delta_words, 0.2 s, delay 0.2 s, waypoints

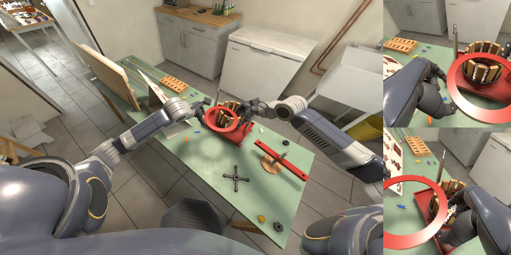R 226 485 404, -37 93 0, 0 0 100, 33, tips 15 13 124, 15 79 125, 6 44 74, -10 40 66, -22 39 60. L 62 484 407, 49 87 -1, -1 0 -100, 30, tips 11 -16 124, 14 -79 125, 6 -44 71, -10 -41 62, -21 -39 56. Base. Camera 1470, 0 81 58, 100 0 0

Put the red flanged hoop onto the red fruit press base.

R right 19 up 34 away 35 ccw 5 tipright 2 close 15t505502500i502498500m500500500r500500500l500500500 L right 30 up 33 away 24 ccw 4 close 14t504497500i502504500m500500498r499500499l500499498 B499500500
